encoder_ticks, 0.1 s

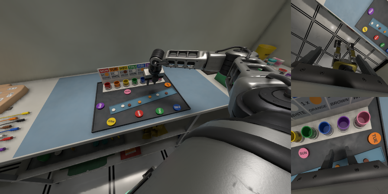R joints 70 68 -79 101 -116 73 -122, 490 -380 70, 32 -13 -94, -36 -93 0, 36. L joints 145 43 -104 113 -44 98 -112, 305 154 373, 0 0 -100, 0 -100 0, 110. Torso joints 406. Base. Head -37 46. Camera 105 -48 460, 56 -42 -72, -60 -80 0
2842,2826,1151,3201,730,2874,656,36,3696,2538,869,3328,1545,3168,776,110,406,0,0,2048,1631,2570

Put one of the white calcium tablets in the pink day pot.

2804,2904,1143,3311,708,2850,705,36,3696,2538,869,3328,1544,3168,775,110,406,0,0,2048,1632,2569
